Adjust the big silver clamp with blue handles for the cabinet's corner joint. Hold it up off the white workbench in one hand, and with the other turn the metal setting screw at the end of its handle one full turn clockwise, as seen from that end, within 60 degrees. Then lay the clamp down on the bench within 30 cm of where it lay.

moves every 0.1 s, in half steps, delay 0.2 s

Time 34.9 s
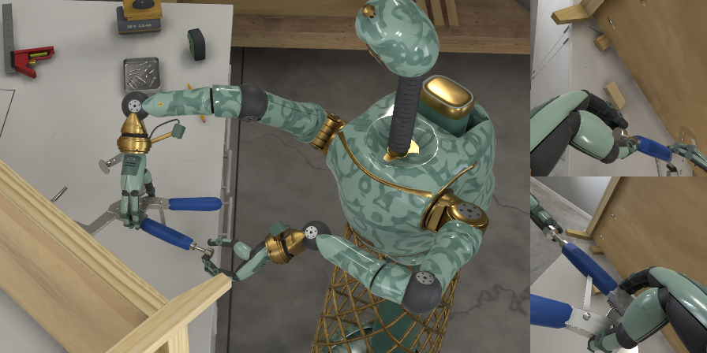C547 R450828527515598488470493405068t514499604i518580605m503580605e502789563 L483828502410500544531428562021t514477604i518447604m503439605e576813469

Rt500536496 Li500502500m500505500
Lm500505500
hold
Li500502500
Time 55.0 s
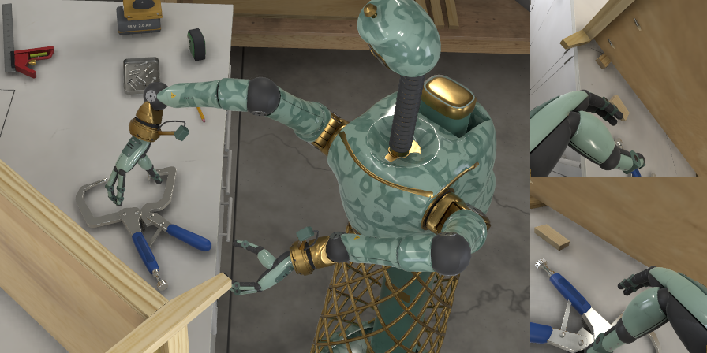C547 R444839549516597484419503441081t513491604i518587605m503587605e507785562 L494829497410500544535439571053t513493605i517428605m504428605e586793475

R504500501
hold
hold
hold
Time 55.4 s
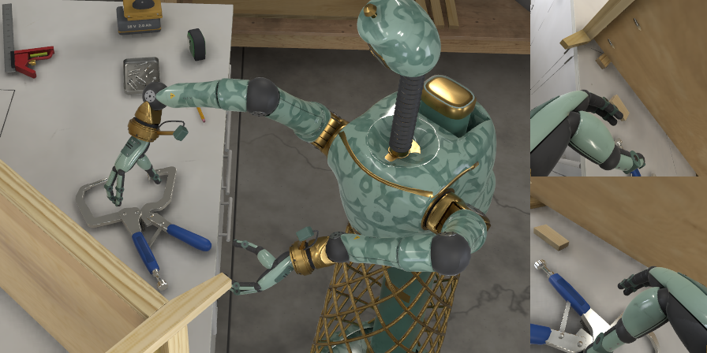C547 R444839549516597484419503441081t513491604i518587605m503587605e507785562 L494829497410500544535439571053t513493605i517428605m504428605e586793475

hold
hold
hold
hold
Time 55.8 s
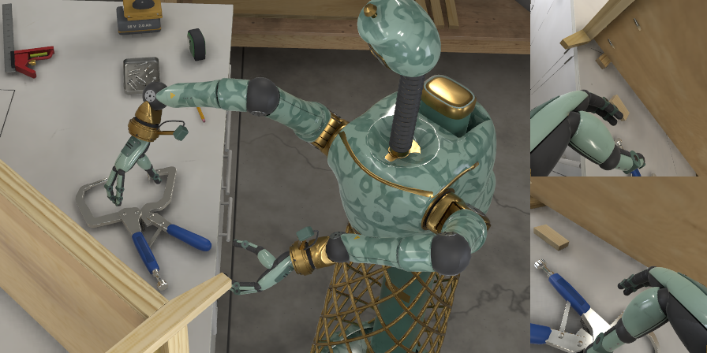C547 R444839549516597484419503441081t513491604i518587605m503587605e507785562 L494829497410500544535439571053t513493605i517428605m504428605e586793475

done
